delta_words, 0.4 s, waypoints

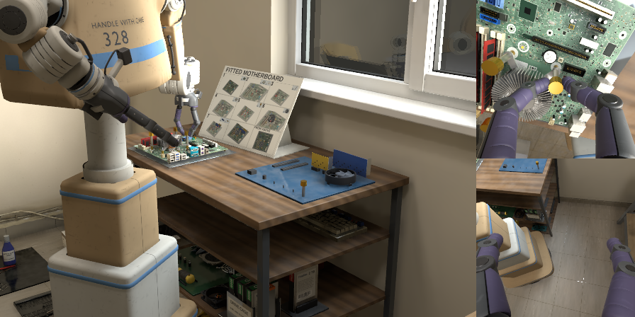R -170 281 1077, 48 65 59, 71 12 -70, 126, tips 0 -74 146, 0 74 147. L -189 571 2132, -1 100 0, 85 0 -52, 12, tips 0 15 146, 0 -14 146. Base. Camera 651, 0 30 95, 100 1 0

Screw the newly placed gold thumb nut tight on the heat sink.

R right 0 tipaway 0 L right 0 cw 52 close 12t500485493i500522489 B500500500
